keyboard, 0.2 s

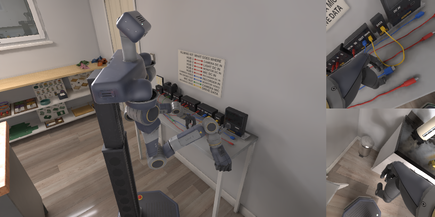R 252 725 661, -5 97 22, 51 21 -83, 6, tips 17 32 106, 18 62 108, 6 43 74, -10 40 66, -22 39 59. L 164 818 1120, 4 100 -6, -81 0 -59, 23, tips 15 -28 124, 23 -66 125, 6 -66 125, -10 -40 66, -21 -39 60. Base. Camera 835, -2 49 87, 100 5 0

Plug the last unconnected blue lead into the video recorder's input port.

R> x1 L> d4 f2 s6
